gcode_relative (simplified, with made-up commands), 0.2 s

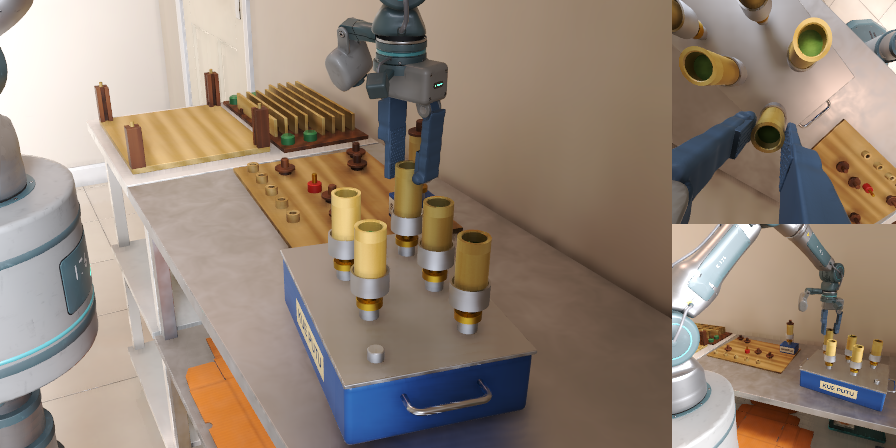R 632 -119 212, 0 1 -100, -64 77 1, 35. Base. Camera 456 -1042 572, 9 90 -43, 99 -10 -1

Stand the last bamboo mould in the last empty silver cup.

G91 G1 X-0.3 Y-0.2 Z-8.2 A0.0 B0.0 C0.0 S0.9
